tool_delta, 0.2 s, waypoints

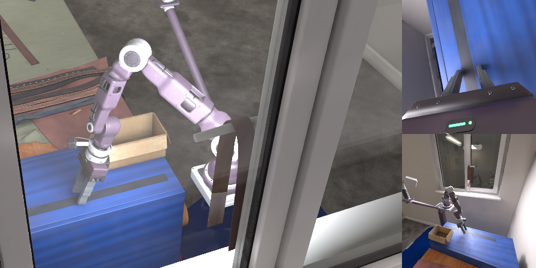R -257 1359 1328, -33 93 -16, -42 0 91, 41. Camera 2198, 5 64 77, 100 -8 0

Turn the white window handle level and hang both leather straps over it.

R498500506500500500500
